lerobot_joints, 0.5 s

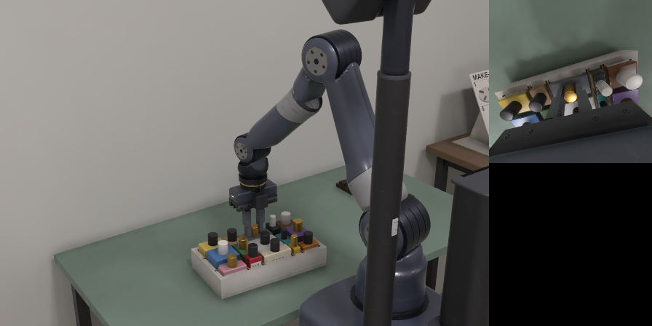R joints -13 33 101 0 47 17, 446 89 79, 0 0 -100, -7 -100 0, 23. Torso joints 518. Base. Camera -799 908 899, 77 -49 -39, -55 -84 -2
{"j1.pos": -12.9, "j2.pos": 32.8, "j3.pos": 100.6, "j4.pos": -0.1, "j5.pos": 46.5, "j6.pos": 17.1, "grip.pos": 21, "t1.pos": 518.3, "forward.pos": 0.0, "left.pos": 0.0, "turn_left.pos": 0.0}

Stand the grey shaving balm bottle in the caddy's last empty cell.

{"j1.pos": -12.8, "j2.pos": 32.8, "j3.pos": 100.5, "j4.pos": -0.1, "j5.pos": 46.7, "j6.pos": 17.1, "grip.pos": 35, "t1.pos": 518.4, "forward.pos": 0.2, "left.pos": 0.0, "turn_left.pos": 0.0}
